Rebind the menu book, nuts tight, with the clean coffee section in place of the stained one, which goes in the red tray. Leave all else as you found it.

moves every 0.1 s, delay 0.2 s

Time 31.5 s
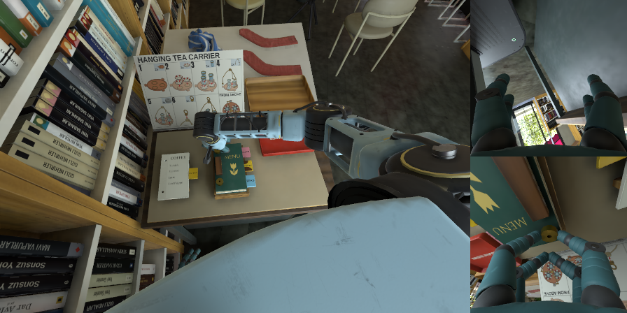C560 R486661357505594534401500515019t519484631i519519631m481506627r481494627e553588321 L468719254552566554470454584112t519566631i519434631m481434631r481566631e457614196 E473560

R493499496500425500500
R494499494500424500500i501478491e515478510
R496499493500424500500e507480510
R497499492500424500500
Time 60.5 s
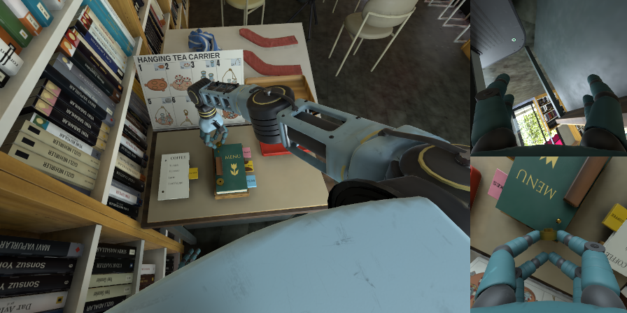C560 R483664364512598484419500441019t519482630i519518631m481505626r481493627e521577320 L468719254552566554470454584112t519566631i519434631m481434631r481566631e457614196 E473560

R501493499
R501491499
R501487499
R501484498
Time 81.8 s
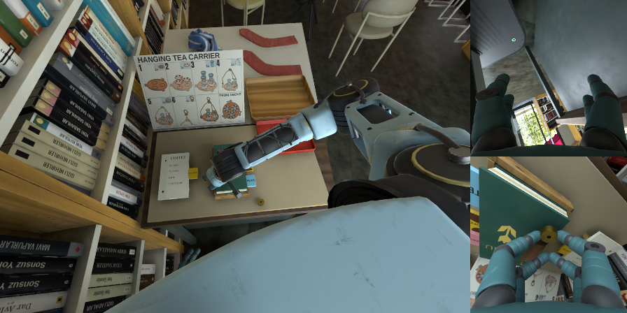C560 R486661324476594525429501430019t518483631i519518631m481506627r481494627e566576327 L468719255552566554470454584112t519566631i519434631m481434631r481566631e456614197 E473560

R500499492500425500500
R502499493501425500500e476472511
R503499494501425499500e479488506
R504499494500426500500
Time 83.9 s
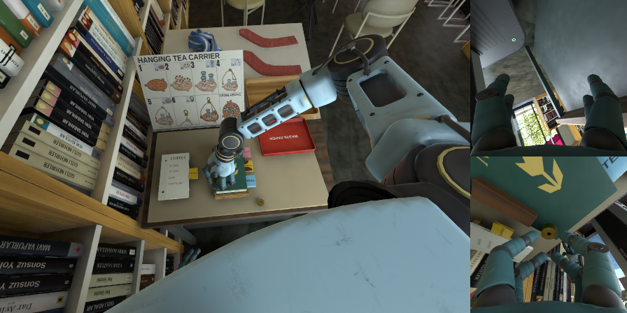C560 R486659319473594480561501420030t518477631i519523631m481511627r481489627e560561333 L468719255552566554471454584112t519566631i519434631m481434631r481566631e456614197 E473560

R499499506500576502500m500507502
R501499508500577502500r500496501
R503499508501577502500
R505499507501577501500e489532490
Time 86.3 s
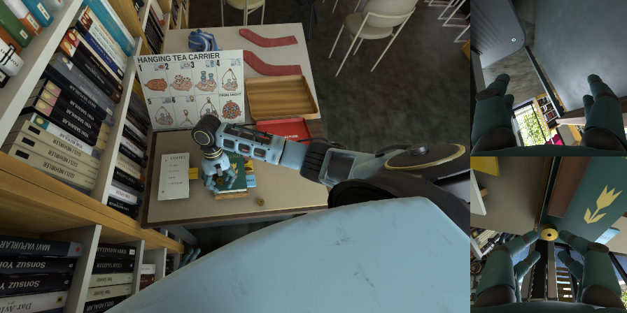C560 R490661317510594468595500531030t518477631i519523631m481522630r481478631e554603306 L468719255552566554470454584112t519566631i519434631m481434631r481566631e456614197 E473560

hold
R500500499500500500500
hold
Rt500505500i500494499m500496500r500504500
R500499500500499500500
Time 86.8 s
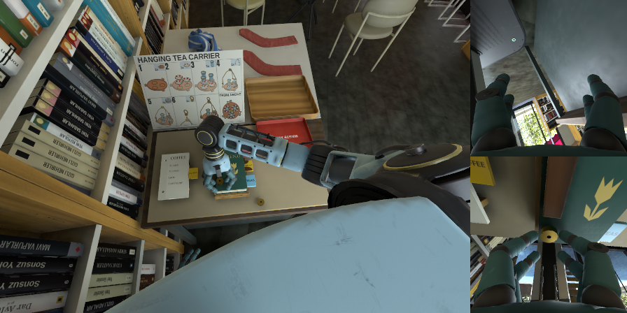C560 R490661317508594467597500523030t518477631i519523631m481522630r481478631e555604305 L468719255552566554470454584112t519566631i519434631m481434631r481566631e456614197 E473560

R500499500500498500500t500505500i500494500m500496501
Rt501500500i500501500m500496501r500504501
R501500500500492500500t500499500m500496501r500504501
R502500500500481500500t500503499i500494498m500497499r500502499
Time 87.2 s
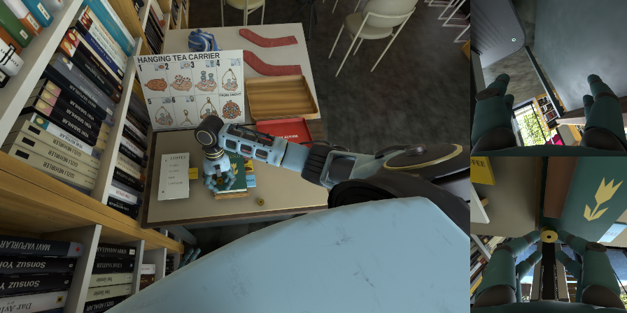C560 R489661317508594467597500524023t518481631i519520632m481519631r481481631e555604305 L468719255552566554470454584112t519566631i519434631m481434631r481566631e456614197 E473560

R504500501500464500500t500509497i500486496m500491496r500509496
R505499502500447500500t500513496i500479493m500485493r500515493
R506499504501434500500t500513495i500478492m500485493r500515493e486485519
R505499506501427500500t500511496i500481493m500491496r500508496e488484519
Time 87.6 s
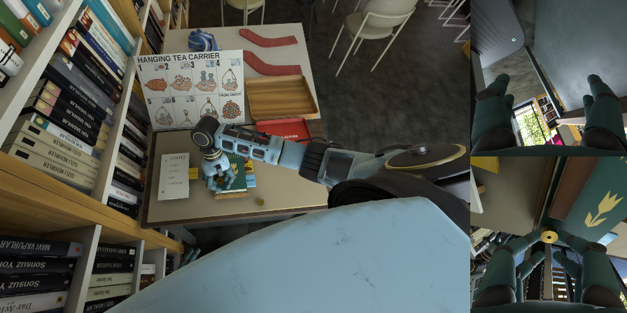C560 R490662318516594470588500548021t519482631i519520631m481512629r481487629e553603306 L468719255552566554470454584112t519566631i519434631m481434631r481566631e456614197 E473560

R504499507500425499500t500512496i500480492m500494497r500506498e492484518
R503499508500425499500e496485516
R502499508500425499500e501484516
R500499508500424499500
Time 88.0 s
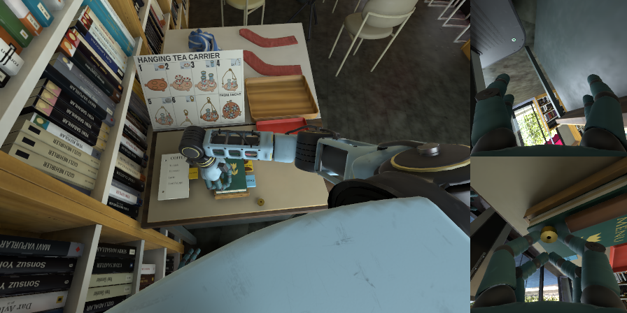C560 R492661320533594492525499597020t519483631i519519631m481506627r481494627e549598312 L468719255552566554470454584112t519566631i519434631m481434631r481566631e457614197 E473560

R498499507500424499500
R497499506500425499500
R495499505500425500500e518479517
R494499504500425499500e521477517
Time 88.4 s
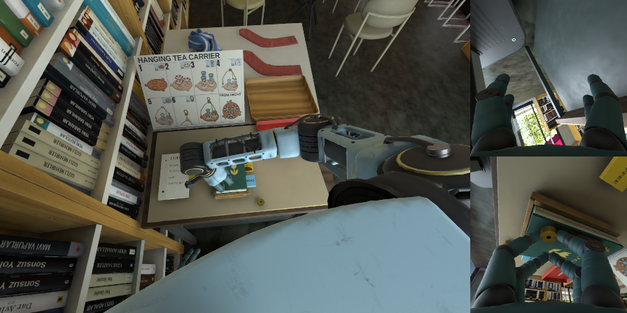C560 R492661324528594521442499582020t519482631i519518631m481506627r481494627e550593318 L468719255552566554470454584112t519566631i519434631m481434631r481566631e456614197 E473560

R493499502500425499500e523474517
R493499500500425499500e525474515
R493499498499425499500e526472514
R493499497499424499500e525471512
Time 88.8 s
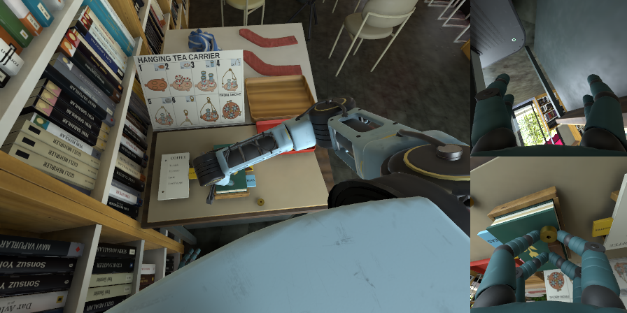C560 R489661325503593535400500509020t519482631i519518631m481506627r481494627e556586323 L468719255552566554470454584112t519566631i519434631m481434631r481566631e456614197 E473560

R494499495499424499500e522470511
R494499494500424500500e517468511
R496499493500425500500e507464513
R497499492499425500500e496463514
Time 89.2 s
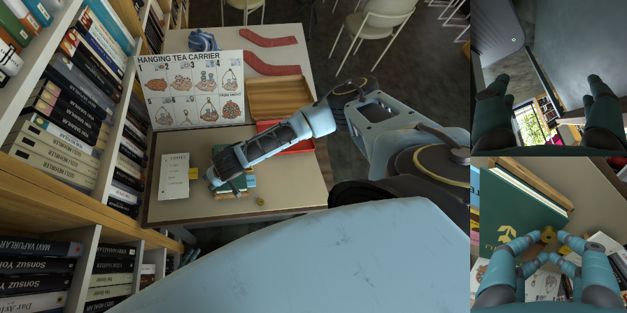C560 R486661324477594525429501430020t519483631i519519631m481506627r481494627e564577327 L468719255552566554470454584112t519566631i519434631m481434631r481566631e456614197 E473560

R499499492499425500500
R501499492499425500500
R502499493500425500500e480482507
R504499494500425500500
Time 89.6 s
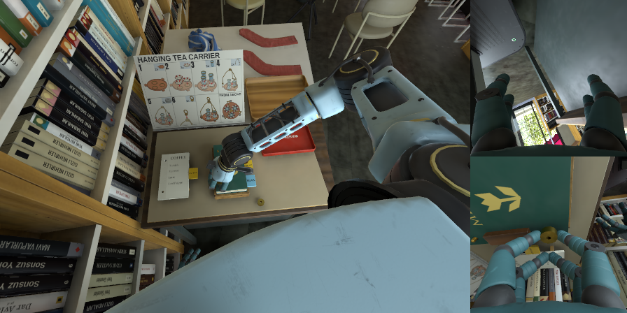C560 R485661321466594498507500400020t519482631i519518631m481506627r481494627e565565331 L468719255552566554470454584112t519566631i519434631m481434631r481566631e457614196 E473560

R504498494500431500500
R504498495499442500500
R503499497499460500500
R502499498499477500500
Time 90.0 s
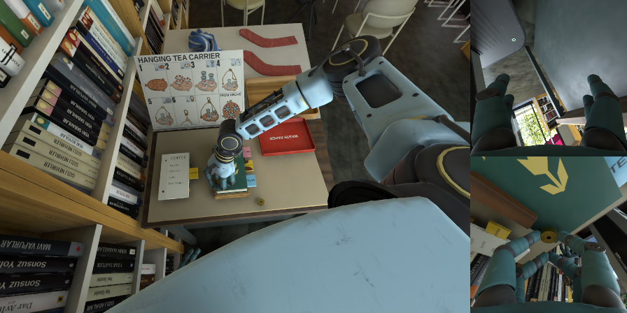C560 R486661319479594475579501438020t519483631i519518631m481506627r481494627e559561333 L468719255552566554470454584112t519566631i519434631m481434631r481566631e457614197 E473560

hold
hold
hold
hold
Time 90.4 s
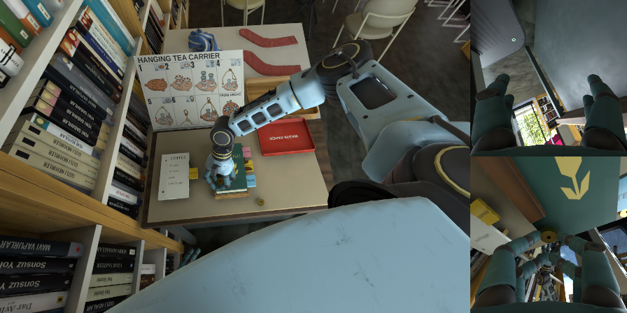C560 R487661318487594469593501462020t519483631i519519631m481506627r481494627e555563333 L468719255552566554470454584112t519566631i519434631m481434631r481566631e457614197 E473560

R500499500500501500500t500506498i500490497m500497499r500503499
R500498500500504500500t500499500i500499500m500501500r500501500
R499495500500514500500t500498500i500502500m500502500r500498500
R498492501500526500500t500496500i500504500m500504500r500496500e509489502
R497491503501545500500t500496500i500504499m500504500r500495500e514486502
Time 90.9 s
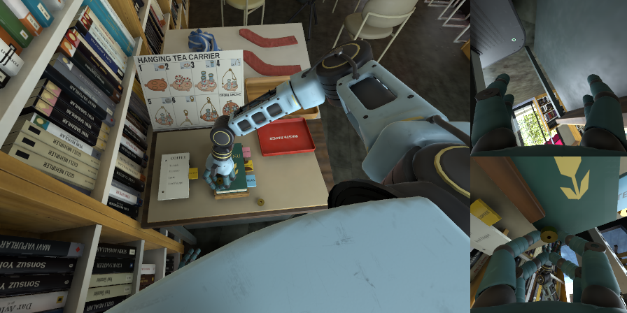C560 R487661318486594469592500460022t519481631i519520632m481507627r481494627e555563333 L468719255552566554470454584112t519566631i519434631m481434631r481566631e456614197 E473560

R496493504500560500500t500497500e522494499
R496495504500570501500t500499500i500500499m500507502r500492502e527506495
R497498505499574501500i500499500m500509503r500491503
R498498506500576501500m500509503r500491503
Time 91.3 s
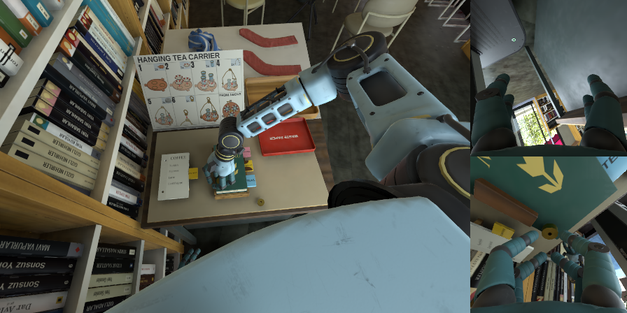C560 R486659319473594481560501420030t519477631i519524631m481511627r481489628e560560333 L468719254552566554470454584112t519566631i519434631m481434631r481566631e457614196 E473560

R500499507500577501500m500507502r500493502
R501499508501577502500
R503499508501577502500m500503501r500497501
R504499507501577501500
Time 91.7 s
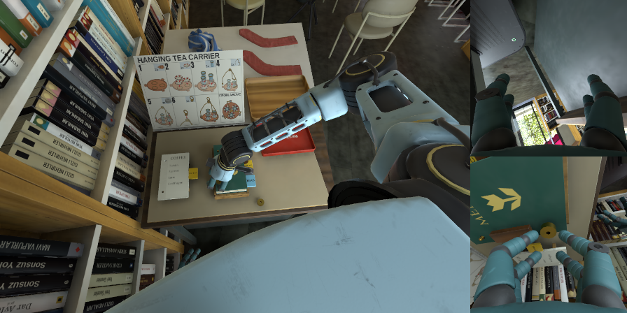C560 R485659322468594507479500402029t519477631i519523631m481520630r481480631e567567330 L468719255552566554470454584112t519566631i519434631m481434631r481566631e456614197 E473560

R506499505501577501500e481531490
R507500502501577500500e475529490
R508500500501576500500e472528489
R508500498501576500500e472527487
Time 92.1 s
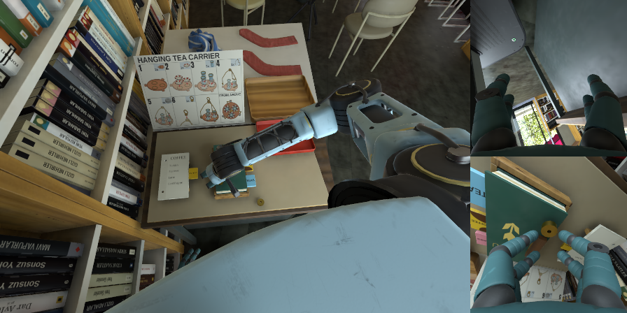C560 R487658325484594530412500453029t519477631i519523631m481522631r481478631e566578326 L468719255552566554470454584112t519566631i519434631m481434631r481566631e456614197 E473560

R508500497501576500500e472523488
R508499495501576500500e474520488
R507499493500576500500e477519487
R505499492500576500500e482519485
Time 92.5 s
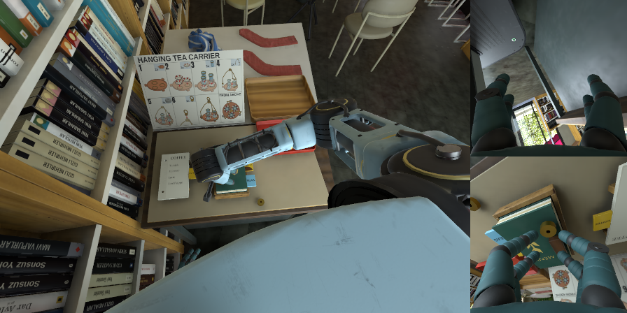C560 R490658325512594532407499537029t519477631i519523631m481522631r481478631e557586323 L468719255552566554470454584112t519566631i519434631m481434631r481566631e456614197 E473560

R504500491500576500500e486518484
R502500491501576500500
R501500491501575500500
R499500491501575500500
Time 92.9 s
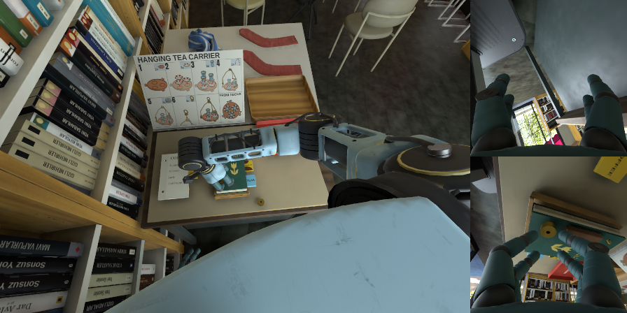C560 R492658323532594511469500595029t519477631i519523631m481522631r481478631e550593318 L468719255552566554470454584112t519566631i519434631m481434631r481566631e457614196 E473560

R498500492500575501500e507515485
R496502492500576501500e511514484
R496504494500574501500e515514483
R496507496500563500500e515514483
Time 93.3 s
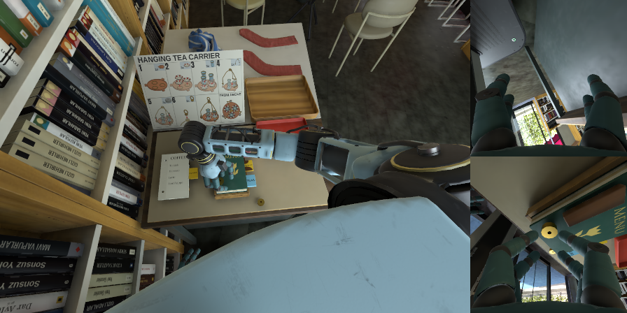C560 R492658319529594482553500585029t519477631i519523631m481522631r481478631e550598312 L468719255552566554470454584112t519566631i519434631m481434631r481566631e457614197 E473560

R496508497500550500500e513512485
R497506498500530500500
R498503499501515500500
hold
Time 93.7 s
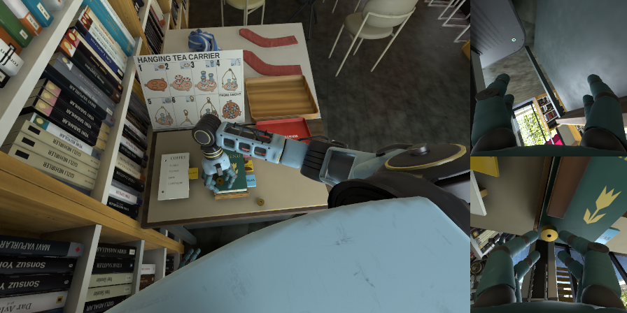C560 R490661318510594468595500531029t519477631i519523631m481522631r481478631e554603307 L468719255552566554470454584112t519566631i519434631m481434631r481566631e456614197 E473560

hold
R501500499500500500500
hold
Rt500505500i500495500m500495500r500506500
R501500499500499500500
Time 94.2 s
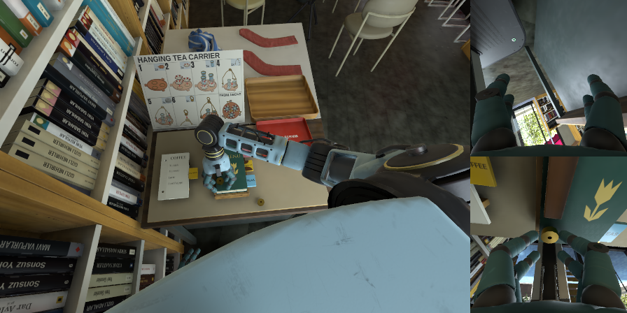C560 R489661318508594467597500523029t519477631i519523631m481522631r481478631e555604306 L468719255552566554470454584112t519566631i519434631m481434631r481566631e456614196 E473560

R502500499500498500500i500495500m500495500
Rt500502500i500499500r500502500
R502500500500492500500t500504498i500492497m500493497r500507497
R502500500500481500500t500510496i500485494m500487494r500514494
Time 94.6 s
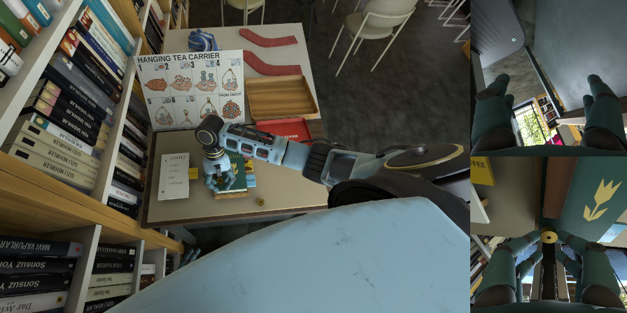C560 R490661318508594467597500524023t519481631i519520631m481518631r481483631e555604306 L468719255552566554470454584112t519566631i519434631m481434631r481566631e456614197 E473560

R504499501500464500500t500513495i500480492m500483492r500518492
R505499502501447500500
R506499504501434499500t500513496m500492497
R505499505500427499500r500507497
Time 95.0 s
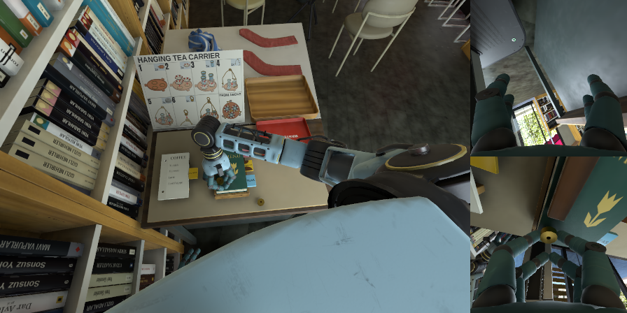C560 R491661318516594470588500548020t519482630i519518631m481507626r481494627e554603307 L468719255552566554470454584112t519566631i519434631m481434631r481566631e456614197 E473560

R504499506500425499500e490484518
R503499507500425499500e496483518
R502499508500425499500
R500499508500425499500
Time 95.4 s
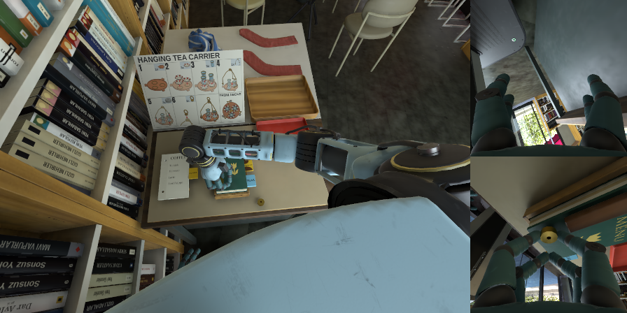C560 R493661320533594492525499597019t519483630i519518631m481506627r481494627e549598312 L468719255552566554470454584112t519566631i519434631m481434631r481566631e457614197 E473560

R498499507500425499500
R497499507500425499500
R495499506500424499500e518478517
R494499504499424499500e521476517
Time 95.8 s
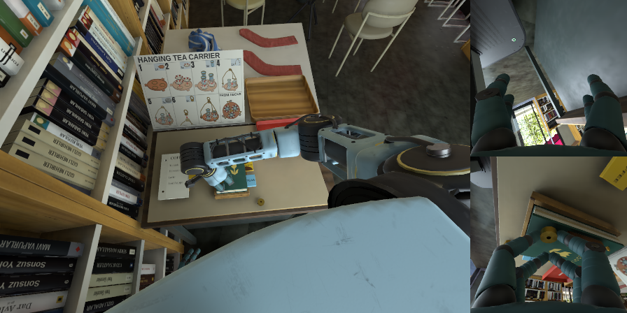C560 R492661324528594521443499582019t519483631i519518631m481506627r481494627e551593318 L468719255552566554470454584112t519566631i519434631m481434631r481566631e457614197 E473560

R493499502499425499500e523473517
R493499501499425499500e525473515
R493499499500425500500e526471514
R493499497500425500500
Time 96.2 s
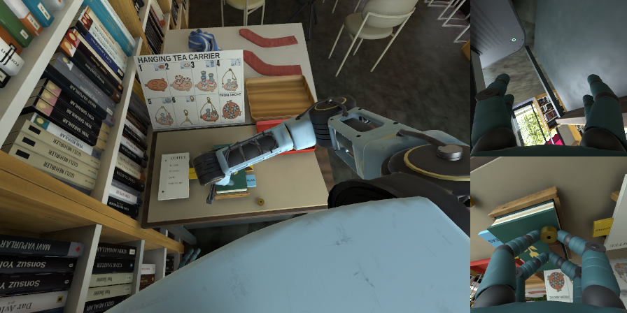C560 R489661325503594535400500509019t519483631i519518631m481506627r481494627e557586323 L468719255552566554470454584112t519566631i519434631m481434631r481566631e456614197 E473560

R494499495500425500500
R495499494499424500500
R496499493499424500500
R497499492499424500500e496462514
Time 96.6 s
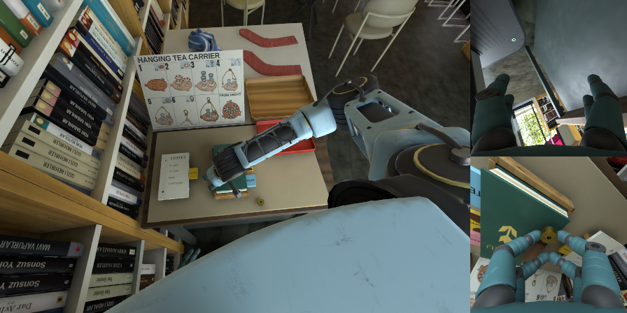C560 R486661324474594523436501423019t519483631i519519631m481506627r481494627e566574328 L468719255552566554470454584112t519566631i519434631m481434631r481566631e456614197 E473560

R499499492500425500500
R501499492500425500500
R502499493500425500500e478479508
R504498494500425500500e482496503
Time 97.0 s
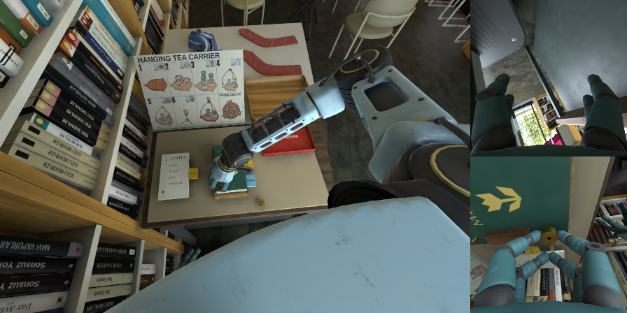C560 R485661321466594498508501400019t519483631i519519631m481506627r481494627e565565331 L468719255552566554470454584112t519566631i519434631m481434631r481566631e456614196 E473560

R504498494499431500500
R504498495498443500500
R503499497498460500500
R502499498499478500500
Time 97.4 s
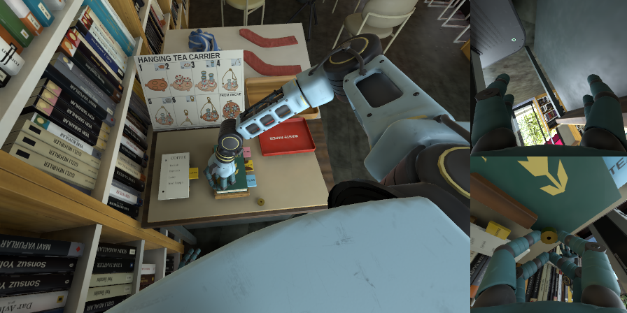C560 R487661319479594475579501438019t519483631i519518631m481506627r481494627e559561334 L468719255552566554470454584112t519566631i519434631m481434631r481566631e457614197 E473560

hold
hold
R500499499500500500500
hold
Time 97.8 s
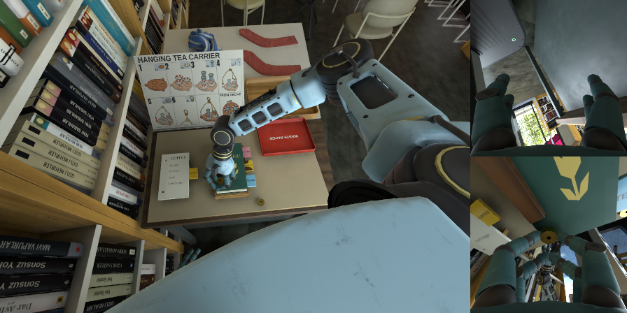C560 R488661318487594469592501462019t519483631i519518631m481506627r481494627e556563333 L468719255552566554470454584112t519566631i519434631m481434631r481566631e457614196 E473560

hold
R500498499500502500500
R500498499500504500500
R499497500500508500500
R499497500500514500500
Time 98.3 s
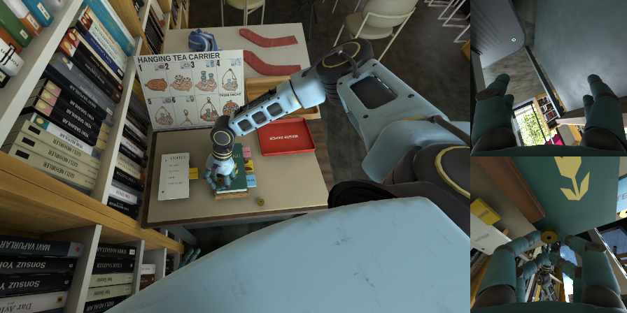C560 R487661318486594469592501462019t519483631i519518631m481506627r481494627e556563333 L468719255552566554470454584112t519566631i519434631m481434631r481566631e457614196 E473560

R498497501500522500500e506494501
R498497501500530500500
R497496502500535500500
R497495502500538500500
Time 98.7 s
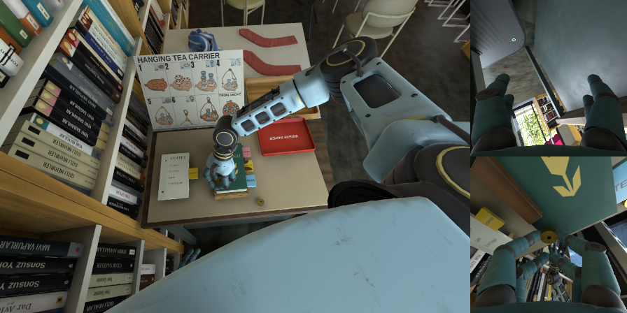C560 R487660318481594472584501446019t519483631i519519631m481506627r481494627e557562333 L468719255552566554470454584112t519566631i519434631m481434631r481566631e456614196 E473560

R498495502500538501500e516501498
R498494502500537501500e517504497
R498490501500530501500
R499487501499523500500
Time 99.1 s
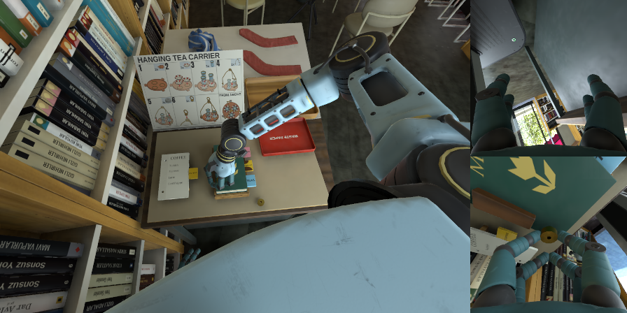C560 R486659319471594482555501416019t519483631i519519631m481506627r481494627e561560333 L468719255552566554470454584112t519566631i519434631m481434631r481566631e456614196 E473560

R500483504499520500500
R500483509500519500500
R501487521500516500500
R502493535500512500500
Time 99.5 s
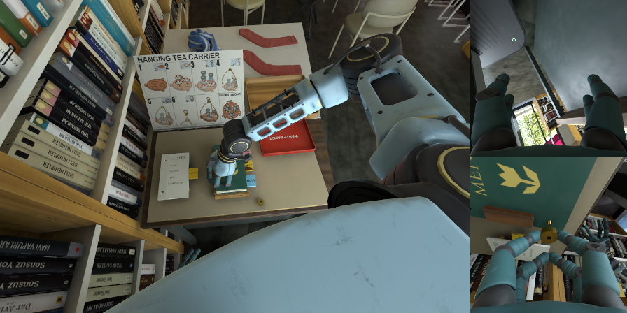C560 R485655321467594490529500404019t519483631i519519631m481506627r481494627e565560332 L468719255552566554470454584112t519566631i519434631m481434631r481566631e456614196 E473560

R504498553500509500500
R505501566500508500500
R505502574501508500500
R506502577501508500500
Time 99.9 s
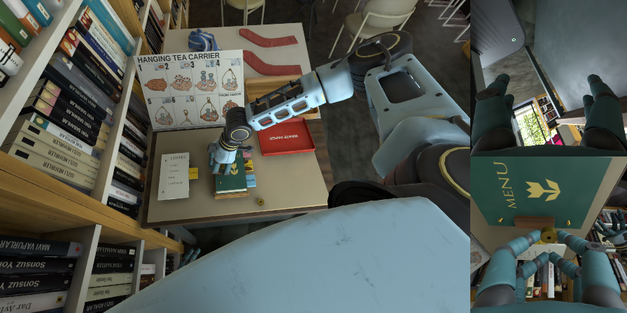C560 R486653334466594495515500401019t519483631i519519631m481506627r481494627e568559332 L468719255552566554470454584112t519566631i519434631m481434631r481566631e456614196 E473560

R506502577501508500500
R506502576501508500500e478512502
R505509567501507500500
R504518556501506500500
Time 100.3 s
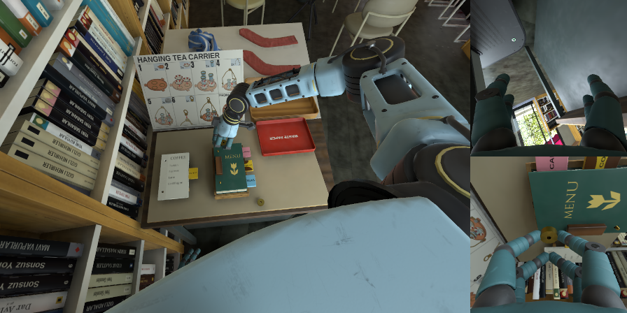C560 R488654359466594498506500400019t519483631i519519631m481506627r481494627e566561332 L468719254552566554471454584112t519566631i519434631m481434631r481566631e456614196 E473560

R503535537501504500500
R502548521501503500500
R501551508
R500546502
